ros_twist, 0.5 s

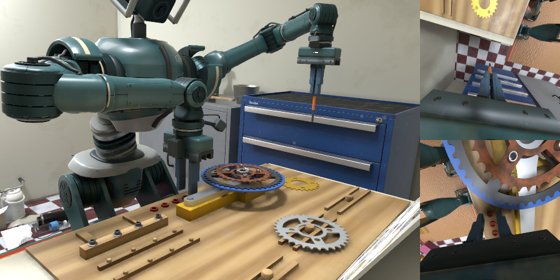R 345 -116 34, 0 0 -100, 100 -1 0, 27. L 408 346 233, 0 0 -100, -100 -3 0, 4. Base. Camera 875 -647 321, -64 73 -23, 75 67 4

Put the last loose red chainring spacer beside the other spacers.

right_twist: {linear: {x: 0.003, y: 0.000, z: 0.050}, angular: {x: 0.02, y: -0.17, z: -0.39}}
right_gripper: {position: 0.066}
left_twist: {linear: {x: 0.000, y: 0.000, z: 0.000}, angular: {x: 0.00, y: 0.00, z: 0.00}}
left_gripper: {position: 0.000}
cmd_vel: {linear: {x: 0.000, y: 0.000}, angular: {z: 0.000}}
